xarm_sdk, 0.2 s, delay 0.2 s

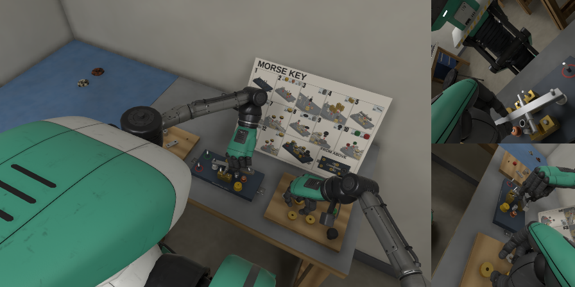R 431 -240 77, 0 0 -100, 23 97 0, 10, tips 16 29 124, 15 65 125, 6 43 74, -10 40 66, -21 39 59. L 487 -39 79, -2 -17 -99, 100 -5 -1, 0, tips 15 -38 123, 16 -60 126, 7 -45 63, -10 -43 56, -22 -42 51. Base. Camera -45 -220 849, 58 28 -77, 44 -90 1
right.set_servo_cartesian([430.9, -239.9, 76.9, -179.9, 0.1, 166.6])
right.set_gripper_position(93)
right.move_thumb(15.6, 28.8, 123.8)
right.move_index(15.5, 65.4, 125.3)
right.move_middle(6.1, 43.2, 74.1)
right.move_ring(-10.1, 40.3, 65.9)
right.move_little(-21.5, 39.3, 59.2)
left.set_servo_cartesian([486.8, -39.4, 78.7, -179.3, 9.8, 87.2])
left.set_gripper_position(0)
left.move_thumb(14.8, -38.5, 123.2)
left.move_index(15.5, -60.2, 125.6)
left.move_middle(6.8, -44.8, 62.8)
left.move_ring(-10.4, -42.8, 55.9)
left.move_little(-21.9, -42.1, 51.2)
base.move(0.0, 0.0, 0.0)

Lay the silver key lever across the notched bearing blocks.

right.set_servo_cartesian([430.7, -239.7, 77.0, -179.9, 0.1, 166.6])
right.set_gripper_position(94)
right.move_thumb(15.4, 28.6, 123.9)
right.move_index(15.4, 65.0, 124.9)
right.move_middle(6.0, 43.3, 74.3)
right.move_ring(-10.2, 40.3, 65.1)
right.move_little(-21.2, 39.1, 58.7)
left.set_servo_cartesian([488.5, -37.9, 77.4, -179.3, 9.3, 88.3])
left.move_thumb(20.7, -74.7, 103.1)
left.move_index(26.5, -13.4, 93.7)
left.move_ring(-10.6, -43.1, 55.6)
left.move_little(-21.5, -42.1, 51.3)
base.move(0.1, 0.2, 0.0)
